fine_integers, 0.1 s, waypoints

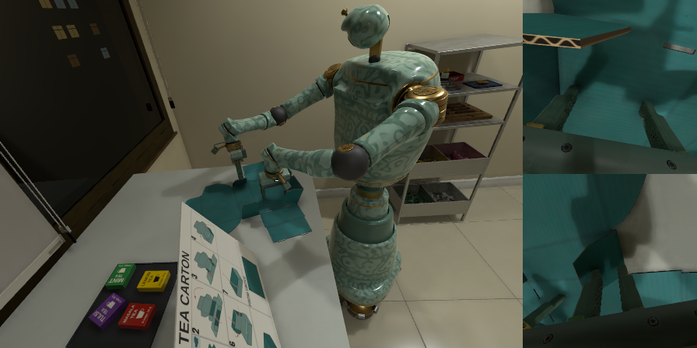R 585 -110 49, 1 29 -96, -4 -96 -29, 21. L 478 32 17, -1 -25 -97, 100 -3 0, 80. Base. Camera 673 800 631, -16 -82 -54, -95 27 -13
58541,-11029,4939,-28437,556,-14,2091,47792,3183,1678,21180,20585,-2705,7972,0,0,0

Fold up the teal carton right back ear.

58800,-6759,3063,-27059,523,-46,2100,47754,3146,884,21417,20434,-2811,7998,1,26,-1
